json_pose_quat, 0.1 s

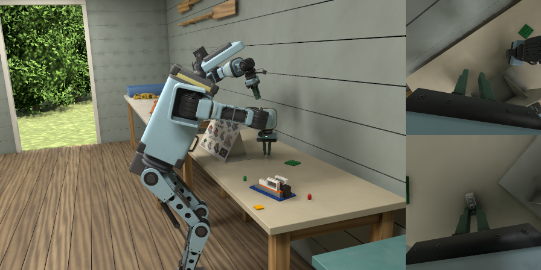R 489 88 24, 0 0 -100, -92 38 0, 14. L 475 291 326, 31 0 -95, -47 -87 -15, 24. Base. Camera 72 -1866 615, 3 97 -23, 100 -4 -4
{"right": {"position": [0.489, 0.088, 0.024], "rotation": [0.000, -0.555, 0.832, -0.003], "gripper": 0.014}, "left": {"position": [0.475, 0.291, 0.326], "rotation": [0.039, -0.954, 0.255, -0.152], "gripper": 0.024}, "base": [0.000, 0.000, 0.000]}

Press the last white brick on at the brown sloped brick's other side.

{"right": {"position": [0.488, 0.085, 0.032], "rotation": [0.000, -0.559, 0.829, -0.003], "gripper": 0.000}}
